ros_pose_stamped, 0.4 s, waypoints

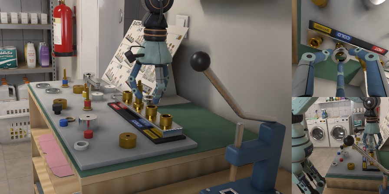R 602 -176 95, 1 0 -100, 12 99 1, 45, tips 0 -30 146, 28 16 146, -26 15 146. Base. Camera 239 -889 325, 42 86 -28, 91 -42 5
pose: {position: {x: 0.6016, y: -0.1761, z: 0.0946}, orientation: {x: 0.059, y: 0.998, z: 0.002, w: 0.004}}
gripper: {position: 0.0453}
thumb: {thumb_x: 0.0000, thumb_y: -0.0298, thumb_z: 0.1463}
index: {index_x: 0.0276, index_y: 0.0161, index_z: 0.1460}
middle: {middle_x: -0.0259, middle_y: 0.0155, middle_z: 0.1462}
base: {forward: 0.0000, left: 0.0000, turn_left: 0.000}

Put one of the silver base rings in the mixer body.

pose: {position: {x: 0.6026, y: -0.1783, z: 0.0914}, orientation: {x: 0.059, y: 0.998, z: 0.001, w: 0.007}}
gripper: {position: 0.0307}
thumb: {thumb_x: 0.0000, thumb_y: -0.0165, thumb_z: 0.1418}
index: {index_x: 0.0107, index_y: 0.0065, index_z: 0.1395}
middle: {middle_x: -0.0102, middle_y: 0.0059, middle_z: 0.1397}
base: {forward: -0.0001, left: 0.0001, turn_left: 0.000}
